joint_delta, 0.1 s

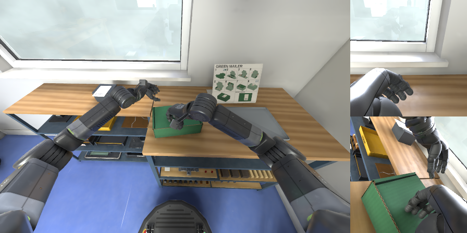R joints 61 25 -57 113 43 -78 30, 480 4 86, 8 7 -99, 76 64 11, 51, tips 15 14 124, 20 77 125, 4 81 125, -13 81 122, -27 83 110. L joints 61 36 -53 91 38 -44 73, 659 100 117, 30 -63 -72, -95 -20 -22, 46, tips 15 -16 124, 22 -78 126, 4 -77 125, -13 -78 122, -27 -80 109. Torso joints 233. Base. Head 0 42. Camera 125 1 519, 68 0 -74, 0 -100 0

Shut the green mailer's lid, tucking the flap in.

R508492495486511485497501t500500500i501502500m500499500r500500500l500500500 L438584536583434547511501t500500500m500500500r500500500l500500500 B500500500
